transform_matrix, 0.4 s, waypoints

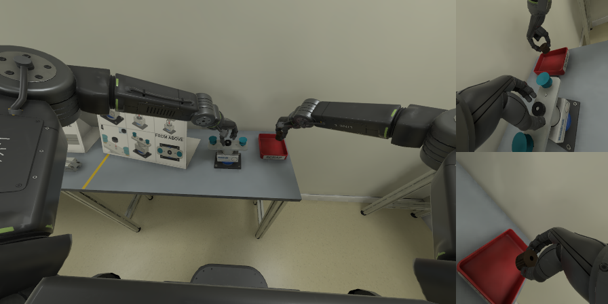R 646 -204 95, 0 0 -100, 99 15 0, 27, tips 11 18 104, 20 58 106, 5 58 106, -9 36 47, -18 35 43. L 559 24 134, -1 1 -100, -78 63 1, 38, tips 13 -14 105, 20 -65 106, 5 -65 105, -8 -34 55, -18 -33 50. Base. Head 3 49. Camera 133 3 552, 66 3 -75, 5 -100 0
right matrix: -0.150 0.989 0.001 0.646 0.989 0.150 0.000 -0.204 0.000 0.001 -1.000 0.095; gripper: 0.027; thumb: 0.011 0.018 0.104; index: 0.020 0.058 0.106; middle: 0.005 0.058 0.106; ring: -0.009 0.036 0.047; little: -0.018 0.035 0.043
left matrix: -0.629 -0.778 -0.010 0.559 -0.778 0.629 0.005 0.024 0.002 0.011 -1.000 0.134; gripper: 0.038; thumb: 0.013 -0.014 0.105; index: 0.020 -0.065 0.106; middle: 0.005 -0.065 0.105; ring: -0.008 -0.034 0.055; little: -0.018 -0.033 0.050
base: 0.000 0.000 0.000
head: 0.050 0.850

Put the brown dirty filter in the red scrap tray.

right matrix: -0.150 0.989 0.002 0.645 0.989 0.150 -0.001 -0.183 -0.002 0.002 -1.000 0.043; gripper: 0.012; thumb: 0.012 0.032 0.101; index: 0.019 0.050 0.103; middle: 0.005 0.052 0.104
left matrix: -0.594 -0.805 -0.011 0.524 -0.805 0.594 0.004 0.039 0.003 0.011 -1.000 0.202; middle: 0.006 -0.065 0.105; little: -0.018 -0.033 0.049
head: 0.051 0.850
